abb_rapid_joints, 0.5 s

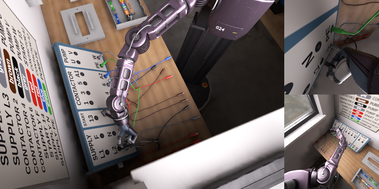R joints 67 39 -79 46 -49 36 -8, 709 -256 128, 97 14 -18, -23 68 -69, 1, tips 14 30 90, 15 49 92, 5 38 53, -9 35 47, -18 35 43. Torso joints 745. Base. Camera 750 -201 958, -33 -7 -94, -32 95 4
MoveAbsJ [67.1,39.4,-78.9,45.9,-49.2,35.9,-7.9], vmax, fine, tool0;
g_MoveTo 0.9;
Set_thumb [14.4,29.9,90.4];
Set_index [15.1,49.2,92.2];
Set_middle [5.4,37.7,53.1];
Set_ring [-8.6,35.2,47.3];
Set_little [-18.0,34.7,42.6];
Set_torso [744.7];
Set_base [0.0,0.0,0.0];

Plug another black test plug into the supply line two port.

MoveAbsJ [67.0,37.2,-78.2,39.9,-48.5,38.5,-9.5], vmax, fine, tool0;
g_MoveTo 0.0;
Set_thumb [19.4,56.4,69.9];
Set_index [22.1,23.2,69.7];
Set_middle [5.4,37.7,53.0];
Set_ring [-8.6,36.2,46.3];
Set_little [-17.6,34.8,42.5];
